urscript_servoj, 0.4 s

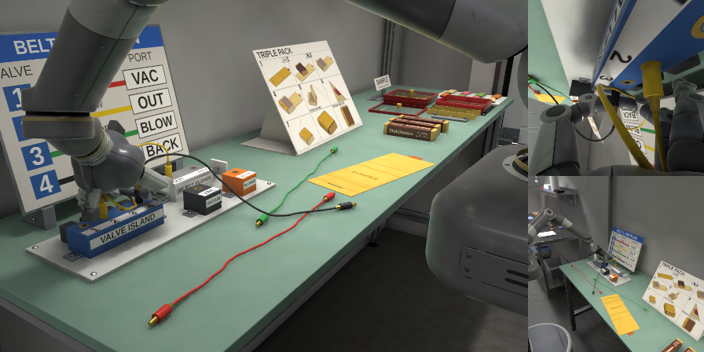R joints -48 63 -39 85 -31 50 4, 716 55 63, 29 -67 -69, 92 40 0, 7, tips 0 -17 157, 30 101 174, 0 13 159, -30 95 177. Torso joints 802. Camera 14 598 406, 58 -75 -34, -79 -61 1
servoj([-0.8434, 1.0983, -0.6853, 1.4832, -0.5451, 0.8758, 0.0664])
rq_move(244)
set_thumb([0.000, -0.017, 0.157])
set_index([0.030, 0.101, 0.174])
set_middle([0.000, 0.013, 0.159])
set_ring([-0.030, 0.095, 0.177])
set_torso([0.802])

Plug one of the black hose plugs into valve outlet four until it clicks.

servoj([-0.8463, 1.0931, -0.6876, 1.4854, -0.5477, 0.8818, 0.0625])
rq_move(255)
set_thumb([0.000, 0.002, 0.145])
set_middle([0.000, -0.017, 0.137])
set_ring([-0.030, 0.094, 0.177])
